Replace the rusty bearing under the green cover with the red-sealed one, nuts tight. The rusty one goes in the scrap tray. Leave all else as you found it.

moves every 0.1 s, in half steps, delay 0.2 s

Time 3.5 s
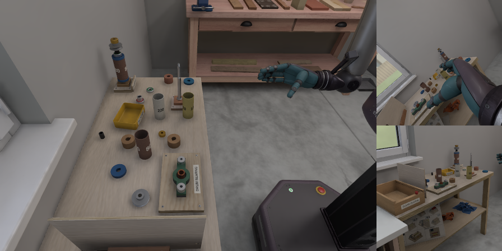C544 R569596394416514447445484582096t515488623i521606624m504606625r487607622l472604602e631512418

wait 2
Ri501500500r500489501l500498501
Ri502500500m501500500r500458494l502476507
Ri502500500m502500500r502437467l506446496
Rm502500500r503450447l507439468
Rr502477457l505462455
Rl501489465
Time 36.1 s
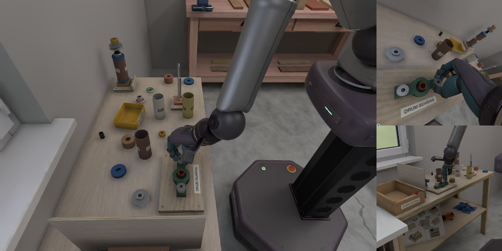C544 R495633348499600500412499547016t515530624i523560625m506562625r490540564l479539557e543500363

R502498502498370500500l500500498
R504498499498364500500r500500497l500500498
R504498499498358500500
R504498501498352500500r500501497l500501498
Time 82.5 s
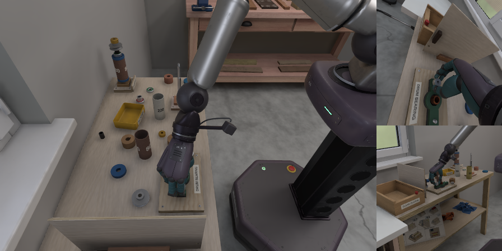C544 R496633325501600500460500408019t516528625i524562625m506564626r490543556l478542551e537517402

R500498502500636502500t500494500i500507500r500499504l500500503e535404268
R497496507503632503500t500496500m500504500r500499505l500499504
R496494511503622503500t499499500r500499503e557456286
R498494511503612503500r500497504l501498505e563476307
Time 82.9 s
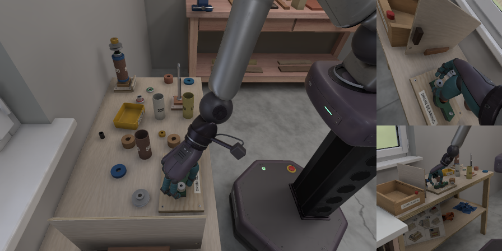C544 R497633324502600499412501453033t516522624i524570625m506571625r490542559l478541554e541502371

R500494508502604502500r500498504l501498503e563492333
R501496504502598502500l501499503e552504368
R500496502502594502500r500500502e523514426
R502500502502604500500r500500502l500500501e495526466
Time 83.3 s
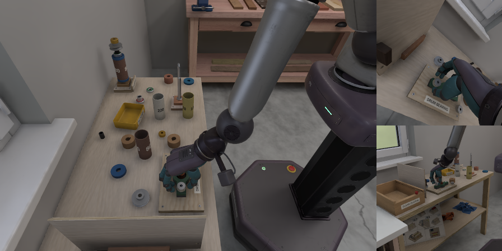C544 R495632325500600499400500509033t515523624i524570625m506571625r490540564l479539558e550499344

R505502503502618498500r500501502l500500501
R511504504501606496500
R513504501501570496500
hold
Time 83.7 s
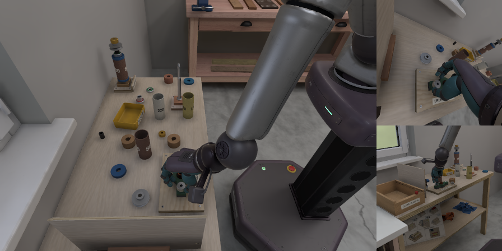C544 R495632325498600500422499563033t515523624i524570625m506571625r490540566l478539559e549503340

hold
hold
hold
Rt500504500i500496500m500495500
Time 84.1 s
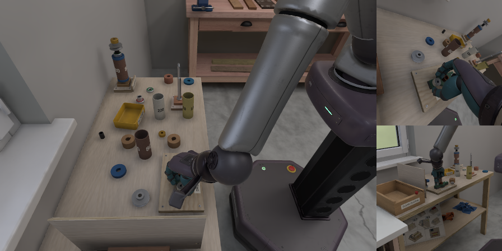C544 R496633325500600500432500573033t515523624i524570625m506571625r490540566l478539560e547505339

R502500502
Rt500504500i500496500m500495500
Rt500504500i500496500m500495500
Ri500496500m500495500
R500498502500494500500t500503500i500496500m500494500
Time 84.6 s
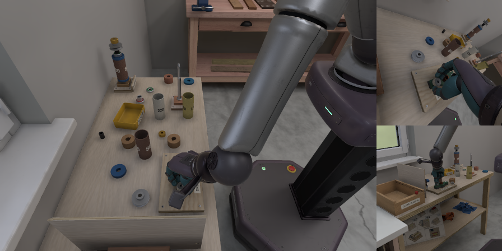C544 R496633325500600500432500573024t515527624i524566625m506566626r490540566l478539560e547505339

R498498502498456502500t500504500i500495500m500500499
R498498500498414502500t500504499i500498499m500497498r500500499
R502498500500392500500t501514496i499496498m500493497r500500497l501501498e529466500
R505498503500392498500t503523492i498492497m499489496
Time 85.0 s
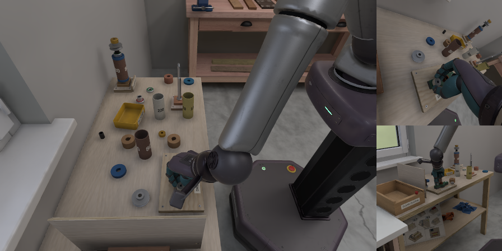C544 R496633325499600500425499566019t515528625i524562626m506563626r490540566l478539560e549503340

R507500505502398498500t502525491i499492497r500500497l501500497e488480558
R507498505500398498500i499492498m499489496r500500497l500500498e459490615
R505498503500394500500r500500497l500500498
R503498503498386500500t499522492i498491497r500500497l500500498e442516682
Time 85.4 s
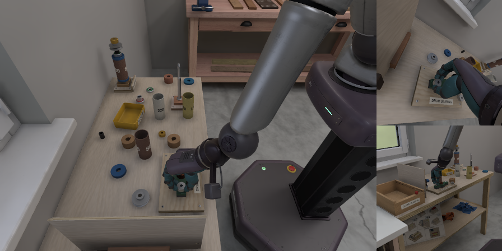C544 R496633325500600500401500513015t517530624i523560624m505561625r490540563l479540557e549499346

R502498502498376500500r500500497l501501498
R502498502498366498500
R503498503498358500500r500501497l500501498
R501496506498364500500
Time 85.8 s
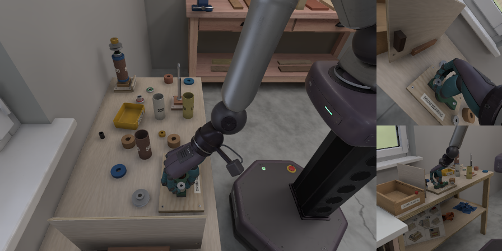C544 R496633325501600500412501453015t516531624i523559624m505562625r490540560l479540554e540502375

R498492509497402503500
R497488507t501523492i499493497r499501498l500501498
R497490505498478502500e501522535
R497490503e502504508
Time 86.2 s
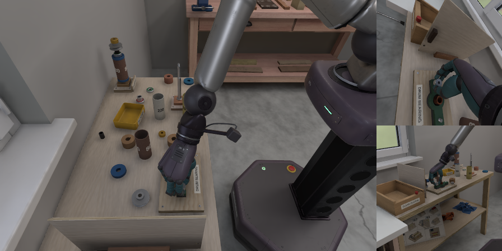C544 R497633325501600500460501408015t515530624i523559624m505562625r490541557l479541552e537517403

Re502498500
hold
Rt499522492i499491497m501488494r500501500
Rt498521493m500488495
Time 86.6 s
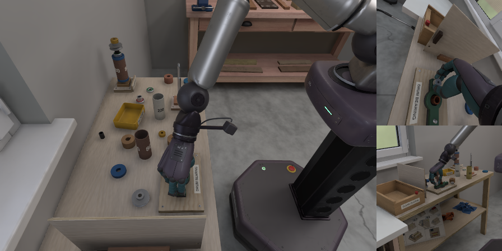C544 R497633325500600500466500406015t516531624i523560624m505562626r490542556l478542551e537518404

R498494502t499510497i499496499m500494498
R498496502t501500500i499500500m499500500r500499500
R498500500500530500500t500498500i500503500m500502500
R500500500500572500500t500496500i500504500m499504500
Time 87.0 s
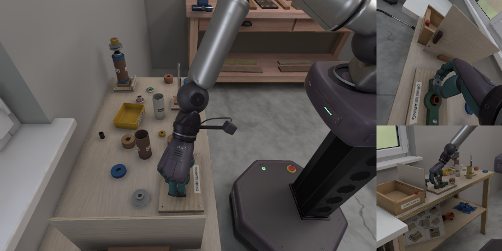C544 R497633325500600500466500406016t516530624i523560625m505563626r490542556l478542551e537518404

R502500500500612500500t499493499i500508500m500508499r500499502l500499502
R502500500500634500500t499494500i500508501r500499504l500499503e527398282
R497496505500636502500t499497500i500505500m501504499r500499507l501498506
R496494509503628503500i500502500l500499504
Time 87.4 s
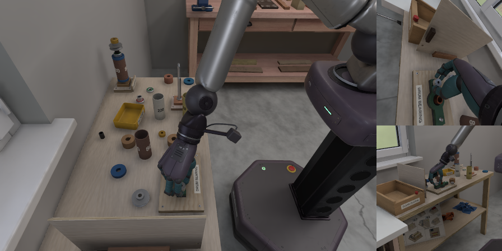C544 R497633324502600500434501425028t516525624i523567625m505569625r490541557l478541552e539506383

R496492509503618503500r500500504l500500503
R499494506503608503500r500500502l500500502
R501494504503600503500r500500502
R500496502502592502500r500500502e543510393
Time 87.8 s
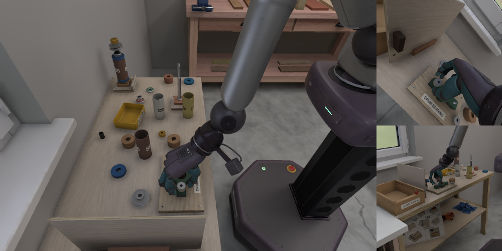C544 R496633325501600499401501484033t515523624i523570625m506571625r490540564l478540557e547499352

R502496500500594502500l501500501e510518451
R502500502500608500500
R507502503500614498500
R511504502501588496500l500499501
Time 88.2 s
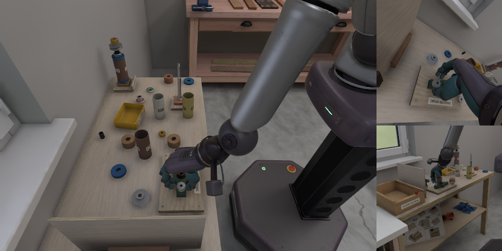C544 R495632325498600499407499536033t515523624i523570625m506571625r490540566l479540559e551501339

hold
R508500500
hold
hold
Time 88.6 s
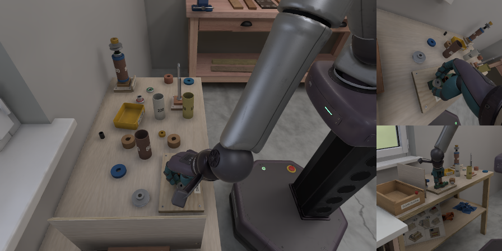C544 R496633325499600500431500573033t515523624i523570625m506571625r490540566l479539560e548504338

hold
Rt500504500i500496500m500496500
R500500502
Rt500504500m500496500
Rt500504500i500496500m501496500
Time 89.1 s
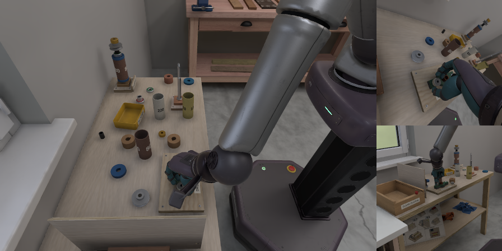C544 R496633325500600500432500573029t515525624i523569625m506569625r490540566l479539560e548505338

R502500502m501496500
R502500502500494500500t500503500i500496500m500496500
R500498502500458500500t500499500i500496500m500496500
R498498500500416502500t499500500i500501500m499500500
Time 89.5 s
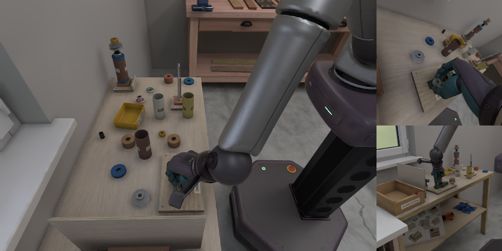C544 R496633325500600500432500573021t515529624i523564625m507564625r490540566l479539560e548505338

R500496502500396500500t500509498i500498499m500497499r500500499l500500499e530466496
R506498501500394500500t501520494i499494498m500494497r500500497l501500497
R509500504500402498500t502526492i499490497m500490496e493480546
R508500507500404498500t501523492r500500497l501501497e460488609
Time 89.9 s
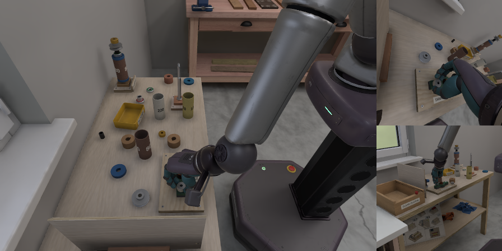C544 R495633325499600500409499541019t516528624i523562625m506562625r490540565l478539559e552500338

R503498505500400498500t500523492i499492498m499488495r500500497l501501497e443498653
R503498505498394500500t499522492
R503498503498382500500i498492497r500500497l500500498
R503498503498370500500l500500498
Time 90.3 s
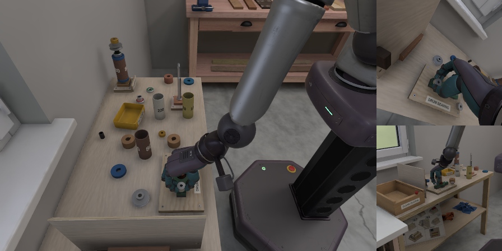C544 R496633325500600500401501488015t518531624i524560624m506562625r490540561l479540555e545499356

R503498503498360500500t498521492r500501497l500500498
R501496504498358500500
R498492509498390502500
R494488509497432503500t501522492i500494498r500501499l500501499
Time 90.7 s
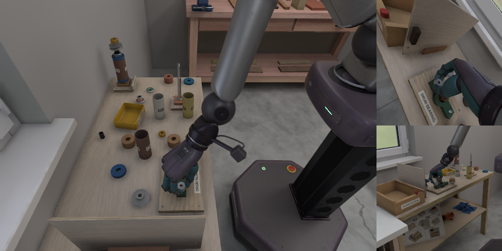C544 R497633324501600501432501427014t515531624i523558624m505563625r490540558l479540553e538509390

hold
hold
Rm500487494r499501499l500501499
hold
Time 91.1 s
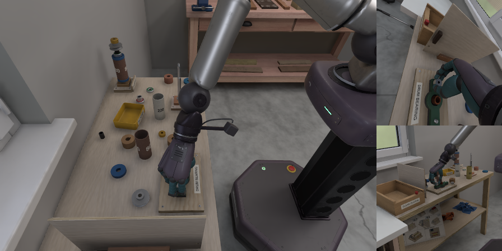C544 R497633325501600500465500406014t516531624i524559624m506563625r490541557l479541552e537518404

hold
R496494501t499513496i499496499m500492497
R496498501500510500500t500502500i500499500m500498500
R498500500500546500500t500498500i500502500m500502500
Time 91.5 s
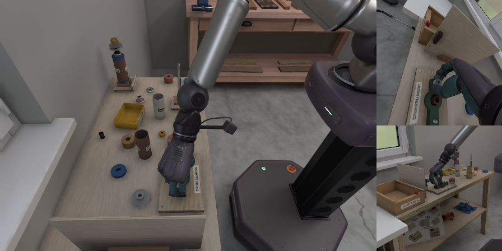C544 R497633325501600500466500406015t516531624i524559624m506563625r490542556l478542551e537519405

R498500498500590500500t500497500i500504500m500504500
R498500500500624500500t500494500i500508500m500507500r500499502l500499501e522388297
R498496502500638502500t499494500i500509501m500506500l501498503
R495492507503634503500m500503500r500499506l501498505e549428267
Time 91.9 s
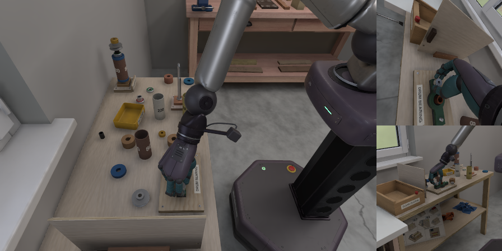C544 R497633324502600499435501424023t516527624i524564624m506568625r490542557l478541551e538508389

R494490509503622505500t499498500r500499504l500499503e558454283
R495492507503612503500l500500502e563476305
R499496506503602503500r500500502l500500502e570494318
R498494502502594502500r500500502e566504347
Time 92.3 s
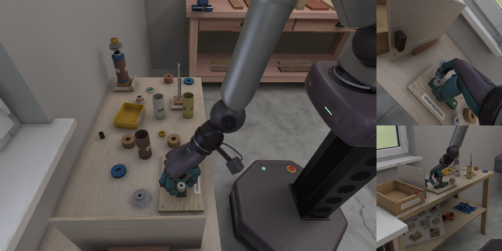C544 R496633325501600499402501482032t515523624i524570625m506571625r490540562l478539555e546499355

R500496498502588502500r500500502e539512404
R500496498500594502500r500500502l501500502e503520465
R502500500500612500500r500500502
R509502502500610498500r500500502
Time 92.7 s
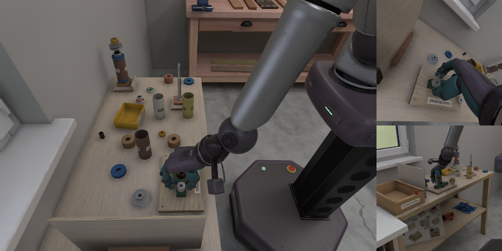C544 R495632325499600499405499532032t515523624i524570625m506571625r490540564l478539558e553500338

R513502501501580496500l500500501
R512502499
hold
hold
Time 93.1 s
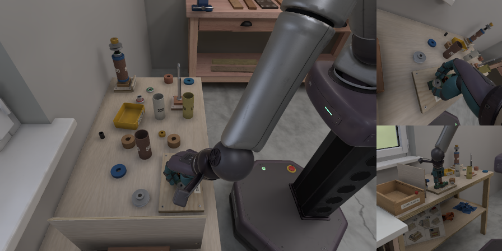C544 R496632325499600500431500572032t515523624i524570625m506571625r490540566l478539559e549504338

hold
Rt500505500i500495500m500495500
R500500502
Rt500505500i500495500m500495500
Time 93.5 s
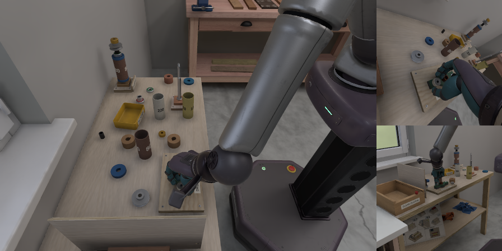C544 R496633325500600500433500574031t515524624i524569625m506570625r490540566l478539559e549504338

Rt500504500i500495500m500495500
Rt500504500i500495500m500495500
R502500502500492500500t500504500i500495500m500495500
R500498500500456500500t500504499i499498499m500498499
